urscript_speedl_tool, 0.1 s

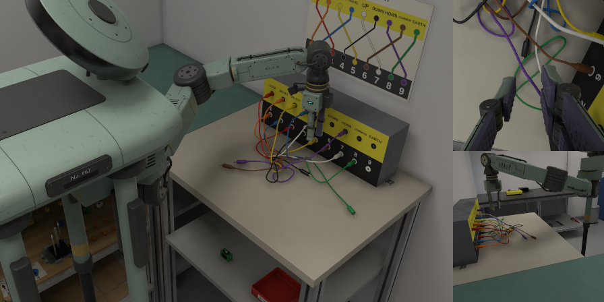R 286 841 1302, 5 100 -3, 51 0 86, 26. Base. Camera 997, 2 58 82, 100 -3 0

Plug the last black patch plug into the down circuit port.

speedl(in_tool([0.003, -0.049, 0.041, 0.02, 0.06, 0.46]), a=5)
rq_move(200)
set_base([0.000, 0.000, 0.00])
